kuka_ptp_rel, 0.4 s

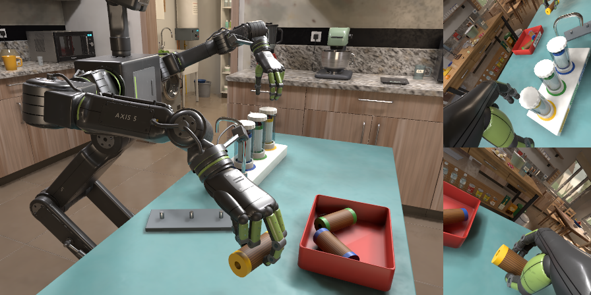R joints 114 71 -121 71 70 -44 41, 576 -602 92, 16 -10 -98, 86 -48 19, 31, tips 15 22 124, 24 69 125, 6 68 125, -10 43 56, -22 41 51. L joints 115 37 -94 96 103 -62 13, 504 68 211, -1 0 -100, -68 74 0, 75, tips 15 -2 125, 24 -92 126, 6 -91 125, -10 -40 66, -21 -39 59. Torso joints 341. Base. Camera 620 -1043 432, -22 91 -35, 97 24 1

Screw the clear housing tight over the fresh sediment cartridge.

R: PTP_REL {A1 -0.04, A2 -0.10, A3 -0.01, A4 -0.06, A5 0.00, A6 -0.01, A7 0.05}
R: GRIP(16.4)
L: PTP_REL {A1 -0.07, A2 0.02, A3 0.00, A4 -0.10, A5 0.04, A6 0.01, A7 -0.13}
L: GRIP(74.5)
SET_base({forward -6.9, left -48.3, turn_left 12.55})
